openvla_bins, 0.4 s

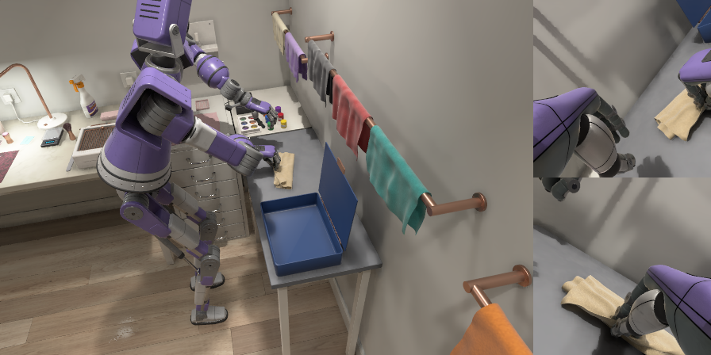R 35 -54 1611, 42 65 64, 90 -35 -24, 0, tips 15 39 126, 22 50 125, 4 47 126, -13 47 122. L 3 -228 1664, 32 69 65, -92 5 40, 23, tips 15 -28 124, 21 -66 125, 4 -66 125, -13 -67 122. Base. Camera 1757, -6 -75 -65

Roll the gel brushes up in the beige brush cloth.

128 128 128 128 128 128 0 128 128 128 128 128 128 128 128 128 128 128 128 128 128 128 128 128 128 63 128 128 128 128 128 128 128 128 128 128 128 128 128 128 128
